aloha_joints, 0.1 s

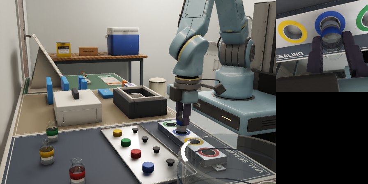R joints -35 35 1 119 -9 31 29, 419 255 62, 0 0 -100, 0 -100 0, 28. Torso joints 503. Camera 778 871 308, -33 -91 -23, -94 34 1
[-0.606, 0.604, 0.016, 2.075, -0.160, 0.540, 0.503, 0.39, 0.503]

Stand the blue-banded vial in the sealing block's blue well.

[-0.607, 0.623, 0.014, 2.077, -0.154, 0.515, 0.510, 0.00, 0.503]
